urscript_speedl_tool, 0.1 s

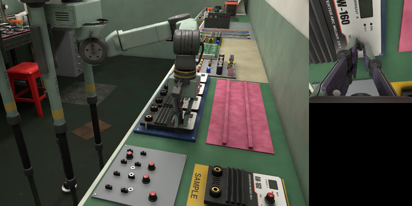R 87 411 696, 0 100 0, 92 0 -39, 10. Base. Camera 1264, 0 45 89, 100 0 0

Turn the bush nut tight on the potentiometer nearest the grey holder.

speedl(in_tool([0.002, -0.010, -0.001, 0.00, 0.00, 1.42]), a=5)
rq_move(239)
set_base([0.000, 0.000, 0.00])
